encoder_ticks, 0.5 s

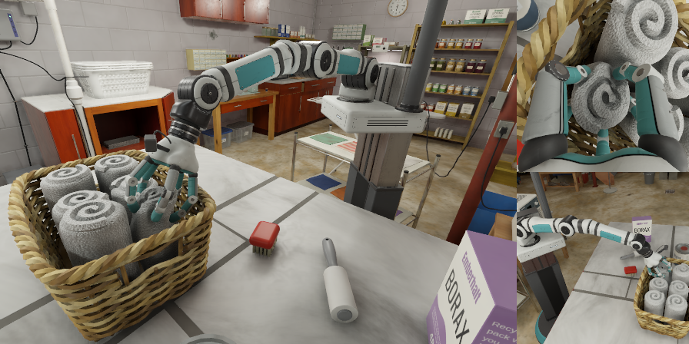R joints -42 75 28 8 42 109, 708 623 172, 35 44 -83, 38 -87 -30, 60, tips 0 -42 147, 36 -12 147, 21 29 147, -21 30 148, -36 -12 147. Torso joints 897. Camera 537 1071 467, -7 -90 -43, -100 7 2
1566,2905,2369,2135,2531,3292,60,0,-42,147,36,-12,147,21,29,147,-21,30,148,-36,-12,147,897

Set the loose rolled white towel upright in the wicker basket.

1566,2900,2382,2136,2522,3292,42,0,-36,145,27,-9,144,15,21,144,-15,22,145,-26,-8,144,897
